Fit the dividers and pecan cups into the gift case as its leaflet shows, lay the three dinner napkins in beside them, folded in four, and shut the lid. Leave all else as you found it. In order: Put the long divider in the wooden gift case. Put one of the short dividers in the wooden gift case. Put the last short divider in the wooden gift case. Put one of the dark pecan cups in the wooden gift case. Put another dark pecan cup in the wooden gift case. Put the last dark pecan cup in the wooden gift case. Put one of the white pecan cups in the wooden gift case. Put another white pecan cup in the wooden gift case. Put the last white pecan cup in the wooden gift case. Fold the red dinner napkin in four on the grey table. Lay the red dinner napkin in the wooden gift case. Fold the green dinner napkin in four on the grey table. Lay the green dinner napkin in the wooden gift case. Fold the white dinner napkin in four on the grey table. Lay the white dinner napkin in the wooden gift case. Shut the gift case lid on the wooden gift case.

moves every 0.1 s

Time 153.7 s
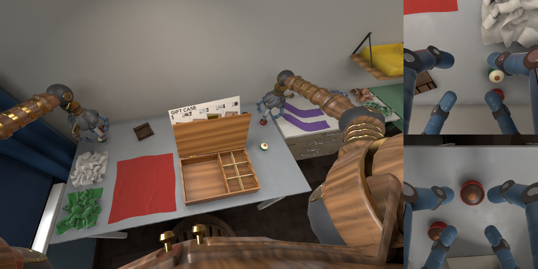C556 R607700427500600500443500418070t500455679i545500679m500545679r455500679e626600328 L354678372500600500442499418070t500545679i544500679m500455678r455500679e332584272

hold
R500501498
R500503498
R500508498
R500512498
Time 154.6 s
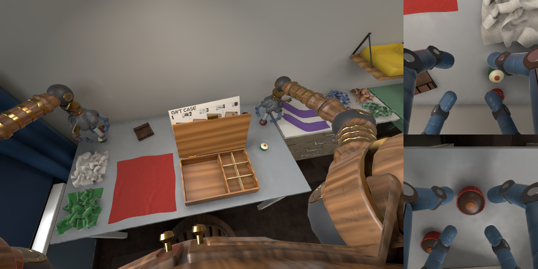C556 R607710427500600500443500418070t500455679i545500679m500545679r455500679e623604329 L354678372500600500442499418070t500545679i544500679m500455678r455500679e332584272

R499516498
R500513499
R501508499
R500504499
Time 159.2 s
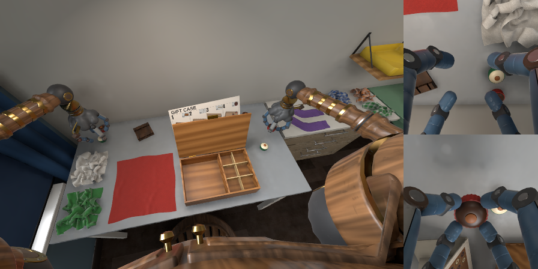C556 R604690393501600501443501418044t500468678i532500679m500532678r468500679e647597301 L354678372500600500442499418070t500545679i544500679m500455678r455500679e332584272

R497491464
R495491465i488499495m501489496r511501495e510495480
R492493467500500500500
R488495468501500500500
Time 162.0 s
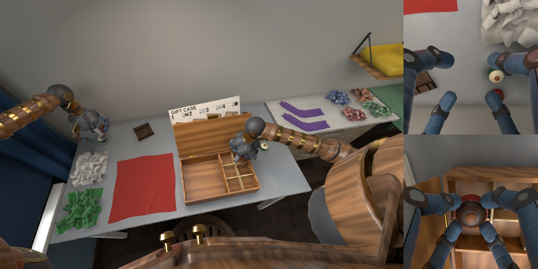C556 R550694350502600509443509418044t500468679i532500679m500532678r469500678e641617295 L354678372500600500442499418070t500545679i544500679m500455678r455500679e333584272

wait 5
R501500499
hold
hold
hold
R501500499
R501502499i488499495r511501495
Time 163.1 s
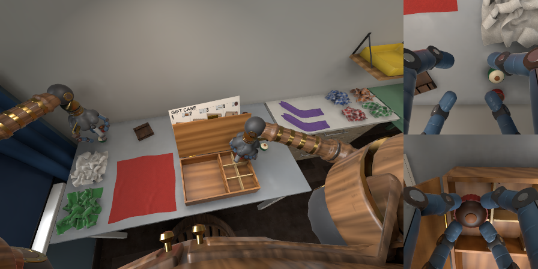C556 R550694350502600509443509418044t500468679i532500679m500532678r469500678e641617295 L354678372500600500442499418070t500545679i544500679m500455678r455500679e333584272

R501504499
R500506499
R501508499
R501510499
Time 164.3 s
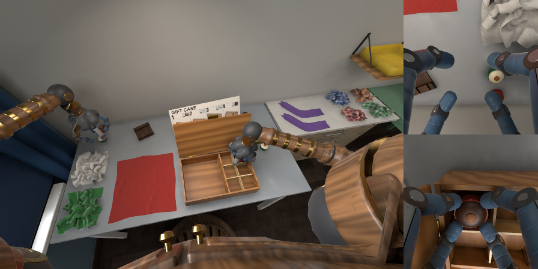C556 R551703351503600509443509418044t500468679i532500678m500532678r469500678e640619295 L354678372500600500442500418070t500545679i544500679m500455678r455500679e333585273

R501503500t500504499i494500498m500495499r506500498
R501502500t500499500i500499500m500499500r500500501
Ri501500500m500501500r499500500
Rt500499500i502500500m500502500r498500500
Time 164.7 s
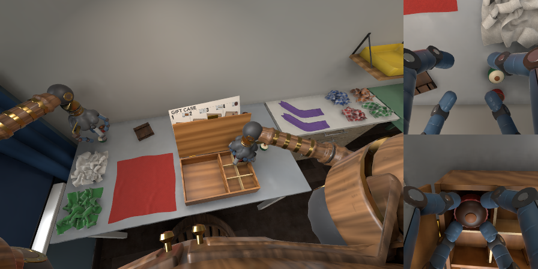C556 R551703351502600509443509418046t500467679i533500679m501533678r468500679e640619295 L354678372500600500442500418070t500545679i544500679m500455678r455500679e333585273

Rt500498500i503500500m500503500r497500500
Ri503500500
R501501499i504500500m499503500r496499500
R501501499m499504501
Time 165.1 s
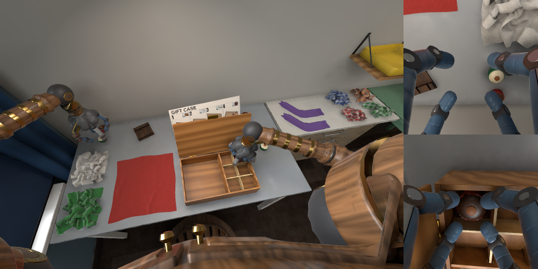C556 R551703351502600509443509418049t500465679i532500677m501533678r468501678e640619294 L354678372500600500442499418070t500545679i544500679m500455678r455500679e333584273

Ri505499502m499504501r495499501
R501498499i506499502m499504501
R501495500i507499502r495498501
R501491500m499504501
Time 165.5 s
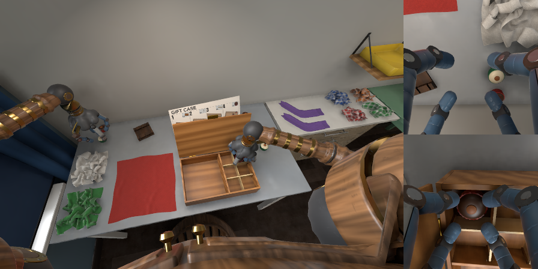C556 R551701351502600509443509418052t500465679i537500679m500536678r464500678e640619294 L354678372500600500442499418070t500545679i544500679m500455678r455500679e333584272

R501488499i504499501r497499501
R501490499i499500500m500499500r500500501
R500493499t500499500r501501500
R500496499
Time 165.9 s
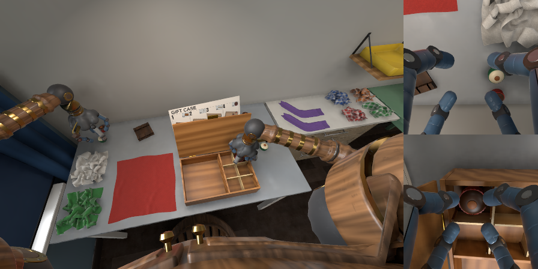C556 R551697350502600509443509418052t500464679i537499679m500536678r463500679e641617294 L354678372500600500442499418070t500545679i544500679m500455678r455500679e333584272

Ri499501500
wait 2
R502497499t500494500i505500500m500506501r495500500
R504493498t500491500i508500500m500509501r492500500
R506487497t500493500
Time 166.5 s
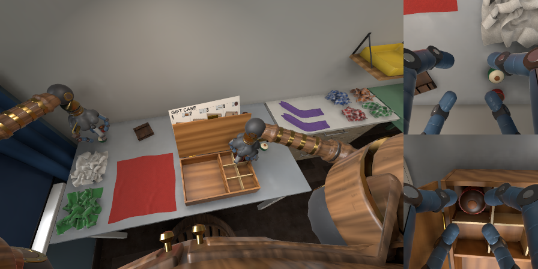C556 R551696350502600509443509418062t500458679i541500679m500540679r459500679e641616294 L354678372500600500442499418070t500545679i544500679m500455678r455500679e333584272

R509482497m500504500e506493496
R515479497e509490492
R522479498
R530484500498500500500
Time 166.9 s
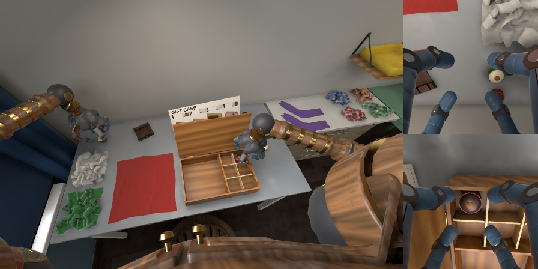C556 R558687350502600510443509418069t500455679i545500679m500544679r456500679e646611290 L354678372500600500442500418070t500545679i544500679m500455678r455500679e333585272

R538491503497500500500
R542494505497500501500
R543495506497500501500
R543495506497500501500e511484482
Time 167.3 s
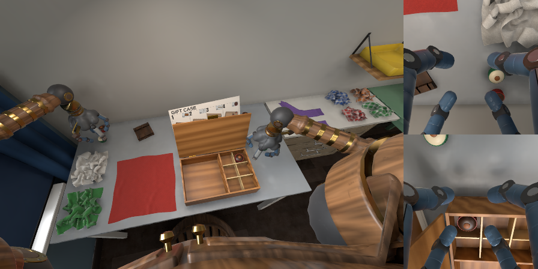C556 R573684351501600505443505418069t500455679i545500679m500544679r455500679e654602281 L354678372500600500442500418070t500545679i544500679m500455678r455500679e333585272

R541496506497500500500e509487485
R536496510497500500500
R528497516498500500500
R515498526499500500500
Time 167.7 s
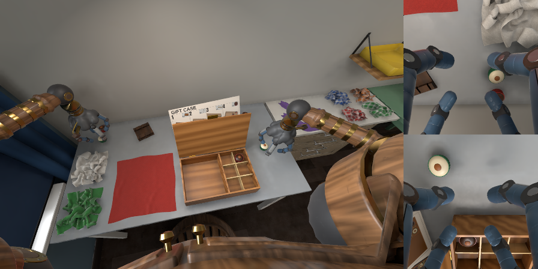C556 R591683357500600501443501418069t500455679i545500679m500544679r455500679e656596276 L354678372500600500442499418070t500545679i544500679m500455678r455500679e332584273

R502500536
R496501541
R494501541
R495500541
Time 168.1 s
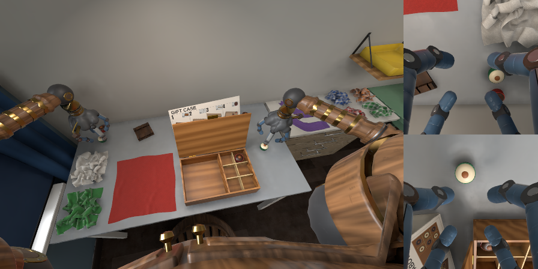C556 R591683374500600499443499418069t500455679i545500679m500544679r456500679e652597291 L354678372500600500442499418070t500545679i544500679m500455678r455500679e332584272

R495500541
R495500541
R495500541
R495500541e480497536
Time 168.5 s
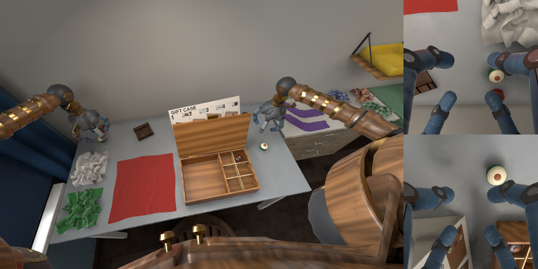C556 R589684393500600499443499418069t500455679i545500679m500544679r455500679e645597306 L354678372500600500442499418070t500545679i544500679m500455678r455500679e332584272

R495501541e479496535
R495500541
R495500541
R495501541
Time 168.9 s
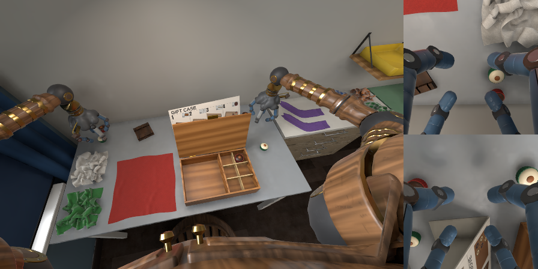C556 R587684409500600499443499418069t500455679i545500679m500544679r455500679e635596321 L354678372500600500442499418070t500545679i544500679m500455678r455500679e332584272

R495501540
R493503539e468497533
R490507538e464498533
R486512536e460502532
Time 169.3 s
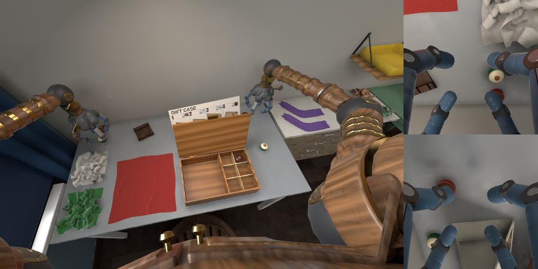C556 R583687430499600499443499418069t500455679i545500679m500544679r455500679e621595335 L354678372500600500442499418070t500545679i544500679m500455678r455500679e332584272

R483516531
R486519524
R491522516
R496522507
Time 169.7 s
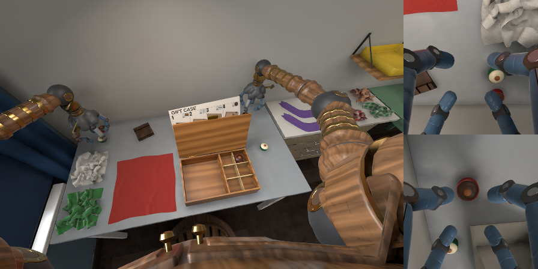C556 R578695442500600499443499418069t500455679i545500679m500544679r455500679e606598344 L354678371500600500442499418070t500545679i544500679m500455678r455500679e333584271

R499520501
R501515499
R501508499
R500503499
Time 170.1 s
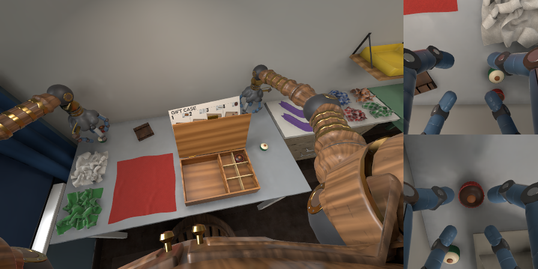C556 R577702443500600500443500418069t500455679i545500679m500544679r455500679e602602345 L354678371500600500442499418070t500545679i544500679m500455678r455500679e332584271

hold
hold
hold
R501501498
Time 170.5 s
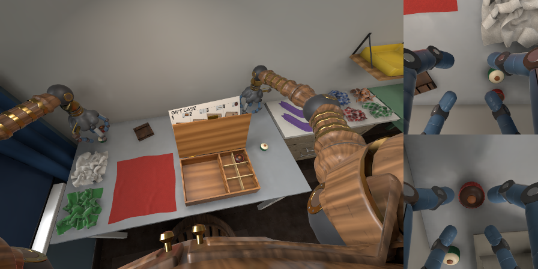C556 R577703443500600500443500418069t500455679i545500679m500544679r455500679e602602345 L354678372500600500442499418070t500545679i544500679m500455678r455500679e333584271

R501504498
R500509498
R500513498
R500517498
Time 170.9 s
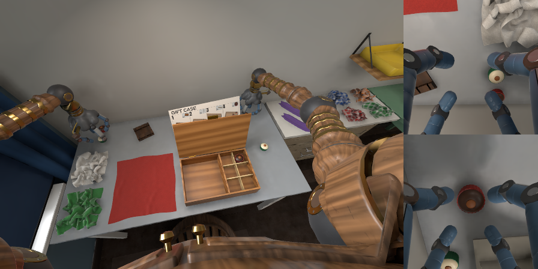C556 R577708442500600500443500418069t500455679i545500679m500544679r455500679e601604345 L354678372500600500442499418070t500545679i544500679m500455678r455500679e333584271

R500518498
R500517498
R500515498
R501510499
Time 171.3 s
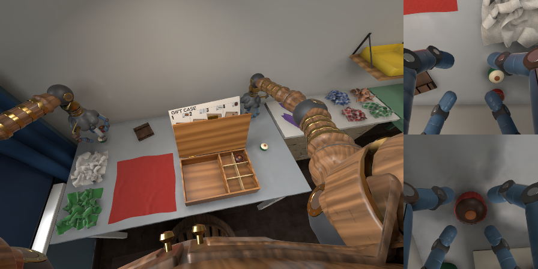C556 R577715442500600500443500418069t500455679i545500679m500544679r455500679e596608345 L354678372500600500442499418070t500545679i544500679m500455678r455500679e333584271

R500505499
hold
hold
hold
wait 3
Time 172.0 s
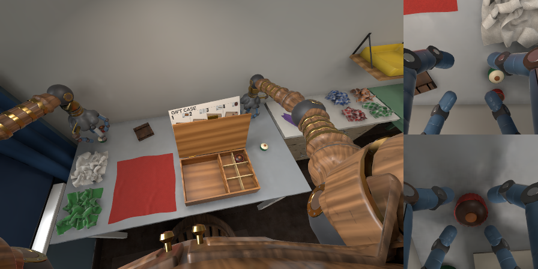C556 R577717442500600500443500418069t500455679i545500679m500544679r455500679e595609345 L354678372500600500442499418070t500545679i544500679m500455678r455500679e333584271

Re493497505
hold
R500498498
hold
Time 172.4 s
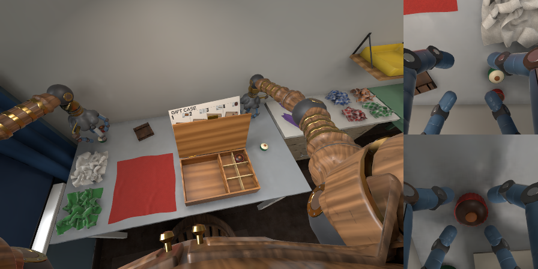C556 R577716442500600500443500418069t500455679i545500679m500544679r455500679e595608346 L354678372500600500442499418070t500545679i544500679m500455678r455500679e333584271

hold
Rt500506500i495500500m500494500r505500500
hold
Rt500506500i495500500m500494500r505500500
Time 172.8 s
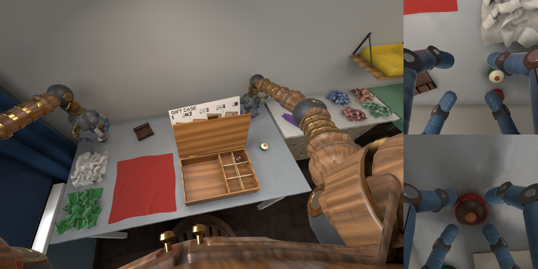C556 R577716442500600500443500418059t500461679i541500679m500540679r459500679e595608346 L354678372500600500442499418070t500545679i544500679m500455678r455500679e333584271

Rt500505500i495500500m500494500r505500500
Rt500505500i495500500m500494500r505500500
Rt500505500i495500500m500494500r505500500
Rt500505500i495500500m500494500r505500500
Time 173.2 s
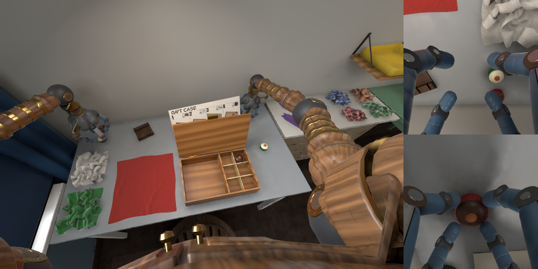C556 R577716442500600500443500418047t500467679i535500679m500533679r465500679e595608346 L354678372500600500442499418070t500545679i544500679m500455678r455500679e333584271

Rt500503500i495500500m500494500r505500500
Rt500500499i499500499m500499499r505500500
Rt500500499i500500499r505500500
Rt500505498i495500498m500493497r503500498
Rt500508498i490500497m500488496r506500497
Rt500511496i485500494m500485494r511500494
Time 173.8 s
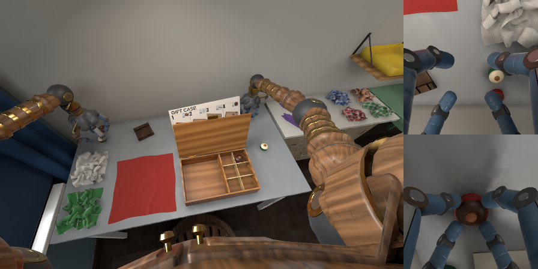C556 R577716442500600500443500418044t500468679i533500679m500531679r469500679e596608346 L354678372500600500442499418070t500545679i544500679m500455678r455500679e333584271

Rm501485494
Ri487500495
Rr510500496
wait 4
R501497499
R501495499
R502491498t500508497i489500496m501487495r507500497
